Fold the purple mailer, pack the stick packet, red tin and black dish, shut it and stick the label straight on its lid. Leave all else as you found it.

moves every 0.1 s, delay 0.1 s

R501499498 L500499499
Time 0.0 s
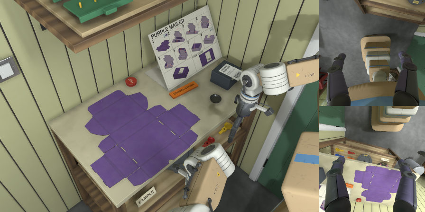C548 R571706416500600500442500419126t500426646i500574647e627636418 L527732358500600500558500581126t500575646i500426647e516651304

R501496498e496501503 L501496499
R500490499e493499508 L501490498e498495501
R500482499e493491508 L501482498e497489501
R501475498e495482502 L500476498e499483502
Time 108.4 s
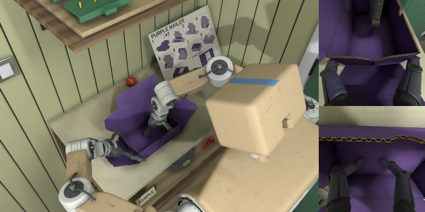C548 R493758449485598516425500433041t500471646i500529646e552666444 L469756428558563552567500426126t500586639i500416640e445693340

Rt500506500 Lt500493504i500513506
Lt500488506i500523509
R501508497 Lt500490505i500518507
R501499499499499500500i500506502 Lt500497501i500504502
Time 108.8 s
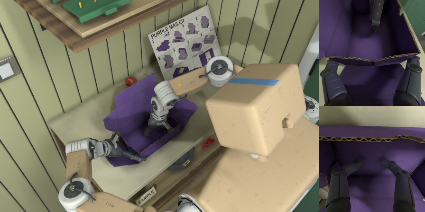C548 R493758449486598516425500434041t500471646i500529647e552666444 L469755428558563552567500426126t500585639i500418641e445693340

R501485501 Lt500503498i500494498
R501467502t500501500 L502499499t500503498
R503452501500499500500t500496500i500498499 L502499498
R506451502499499500500t500495500i500495498
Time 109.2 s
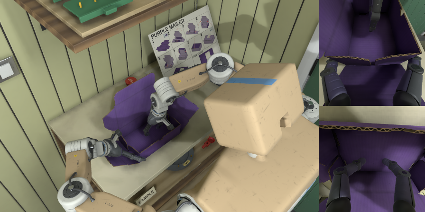C548 R493752449486598515426499433041t500477646i500534648e553662444 L469756428558563552567500426126t500588637i500412639e445693339

R509455505498500501500t500496500 L502499499i500503501
R521464517495499503500i500497499e529477522 Lt500498502i500504502
R536470532492498506500e549481539 Lt500497502i500505502
R546480541489498508500 Li500505502
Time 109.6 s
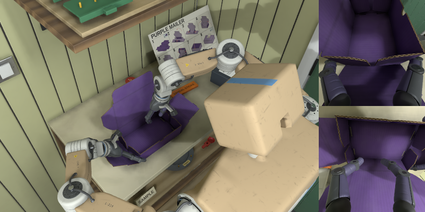C548 R496734452483598512427496432041t500471646i500529647e561650449 L469756428558563552567500425126t500590636i500411637e445693339

R548489543488497509500 Lt500495503i500506503
R549499544487497510500 Lt500498501i500503501
R551505545485497512500 Lt500495503i500507504
R551511545484497514500 Lt500492504i500513506
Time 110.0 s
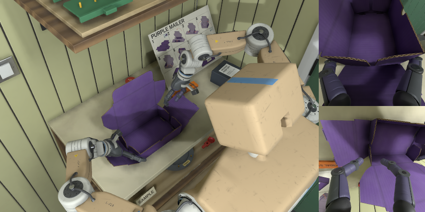C548 R515729470470595495431475432041t500471646i500529646e590650468 L469756428558563552567500425126t500589637i500412637e445693339

R546514542486497514500e549526511 Lt500487506i500520509
R538517535489497511500e530522506 Lt500487506i500520508
R527518524493498507500e512516503 Lt500490505i500515506
R516524513496499504500 Lt500493504i500511505
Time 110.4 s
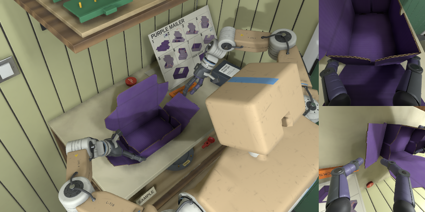C548 R534734487454585475441450436041t500471646i500529646e612661474 L469755428558563552567501425126t500584639i500419641e445693339

R508529506499500501500 Lt500495503i500508504
R505532503 Lt500496502i500506503
R503528501 Lt500498501i500502501
R502519500 Lt500499500i500499500
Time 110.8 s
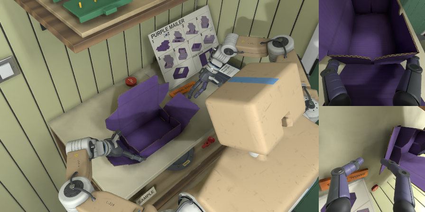C548 R538746492452583471444445438041t500471646i500529646e613668475 L469755428558563552567500425126t500584639i500419641e445692340

Lt500501500i500498500
Lt500501500i500499500
Li500501500
Lt500499500i500501500
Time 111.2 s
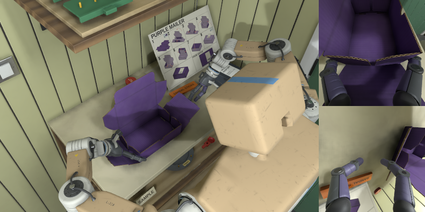C548 R539752492452583471444446438041t500471646i500529646e613670475 L469756428558563552567500425126t500588637i500413639e445692339

hold
L500498498t500497501i500504502
L499498497t500494504i500510506
Lt500489506i500519508
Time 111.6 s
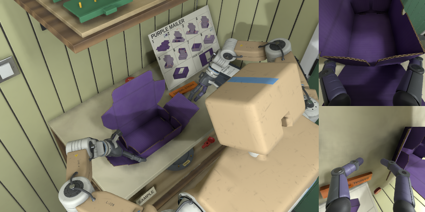C548 R539752492452583472443446438041t500471646i500529646e613670475 L469756428558563552567500425126t500589636i500411637e445693339

Lt500483508i500528510
Lt500487506i500521508
L501499498t500492504i500512505
Lt500495503i500507504
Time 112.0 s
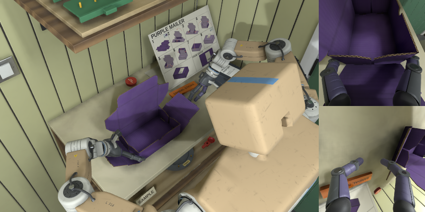C548 R539752492452583472443446438041t500471646i500529646e613670475 L469755428558563552567500425126t500583640i500421641e445692339

Lt500497502i500505503
Lt500499501i500502502
Lt500500499i500501500
Lt500501500i500499500
R500498498 Lt500501500i500499500
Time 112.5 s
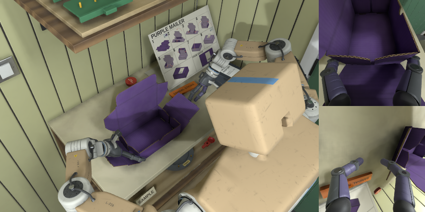C548 R539752492452583472443446438041t500471646i500529646e613670475 L469756428558563552567500425126t500586638i500416640e445692339

hold
Li500502501
Li500502501
R499497496 Lt500498501
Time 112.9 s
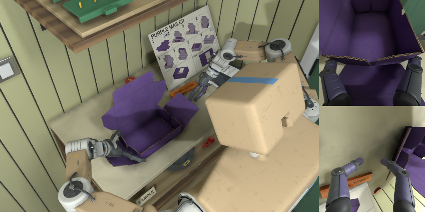C548 R539752492452583472443446438041t500471646i500529646e613670475 L469756428558563552567500425126t500589637i500412638e445692339

R496492489499501501500 Li500502501
R492487484499502502500 Li500502501
R488483482499501502500 Lt500498501
R485481482 Lt500497502i500504502
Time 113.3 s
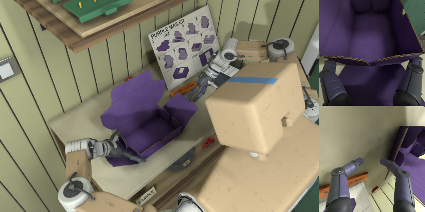C548 R536748488450582472443444440040t500471646i500528646e615670475 L469756427558563552566500425126t500590636i500410637e445692339

R483481482 Lt500495503i500507504
R483483483499499500500i500501501 Lt500493504i500510505
R483485484 Lt500491505i500512506
R484488484i500501501
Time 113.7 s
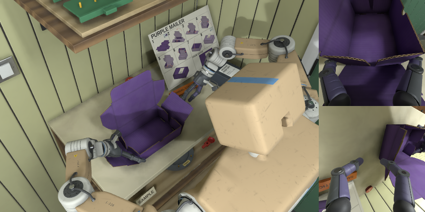C548 R530741481449581470444443440040t500471646i500528647e614667475 L469756427558563552566500425126t500589637i500412638e445692339

R485491485500500500500 Lt500492504i500510505
R486492486 Lt500495503i500508504
R488494488500500501500 Lt500496502i500506503
R489496489e491497500 Lt500497501i500504502
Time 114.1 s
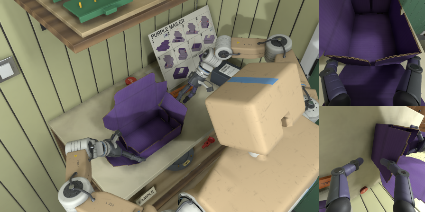C548 R523737476449581470444443440040t500471646i500528647e610666475 L469756428558563552566500425126t500586638i500415639e445692339

R490496489i500500499 Lt500498501i500502501
R491496490
R493496492 Lt500496502i500506503
R495497494 Lt500494503i500509504
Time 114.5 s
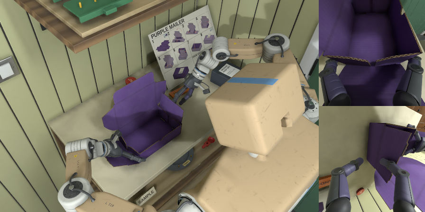C548 R519737472449580470444442440039t500471646i500527646e608665474 L469756428558563552567500425126t500587638i500414639e445693339

Ri500502500 Li500510505
R500499498 Lt500493504i500511505
Lt500492504i500512505
Ri500502501 Lt500493504i500511505
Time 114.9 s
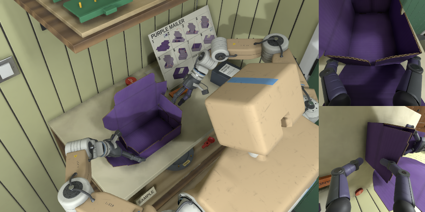C548 R518736471449580470444442440040t500471646i500528646e607665474 L469756428558563552567501425126t500586638i500416640e445693339

Lt500494503i500509504
R500498498 Lt500493504i500509505
R496499494 Lt500487506i500519507
R490499489 Lt500485506i500523508
